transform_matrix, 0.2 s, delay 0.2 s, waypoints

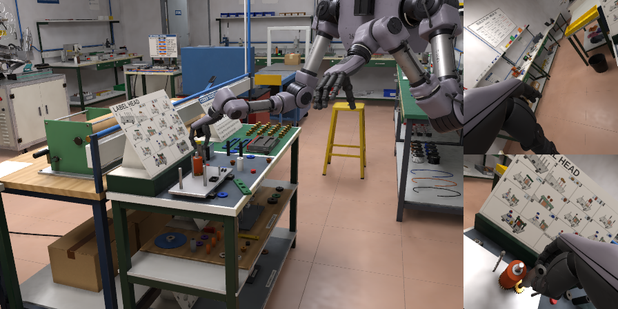R 541 -417 939, 4 0 -100, 64 -77 2, 20, tips 15 30 124, 22 65 125, 5 64 125, -12 43 56, -28 40 51. L 438 231 1196, 13 16 -98, -99 11 -12, 96, tips 15 12 123, 26 -105 124, 5 -106 125, -16 -106 122, -40 -102 103. Base. Camera 1271 1083 1424, -48 -82 -30, -86 51 -2
right matrix: 0.769 0.638 0.035 0.541 0.639 -0.769 -0.002 -0.417 0.026 0.024 -0.999 0.939; gripper: 0.020; thumb: 0.015 0.030 0.124; index: 0.022 0.065 0.125; middle: 0.005 0.064 0.125; ring: -0.012 0.043 0.056; little: -0.028 0.040 0.051
left matrix: -0.086 -0.987 0.133 0.438 -0.981 0.107 0.162 0.231 -0.174 -0.117 -0.978 1.196; gripper: 0.096; thumb: 0.015 0.012 0.123; index: 0.026 -0.105 0.124; middle: 0.005 -0.106 0.125; ring: -0.016 -0.106 0.122; little: -0.040 -0.102 0.103
base: 0.000 0.000 0.000

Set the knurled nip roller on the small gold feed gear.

right matrix: 0.770 0.637 0.030 0.541 0.638 -0.770 -0.010 -0.417 0.017 0.027 -0.999 0.899; gripper: 0.006; thumb: 0.016 0.044 0.120; index: 0.021 0.056 0.123; middle: 0.005 0.058 0.123; ring: -0.012 0.042 0.056; little: -0.027 0.039 0.052
left matrix: -0.085 -0.988 0.131 0.437 -0.983 0.104 0.149 0.230 -0.160 -0.117 -0.980 1.196
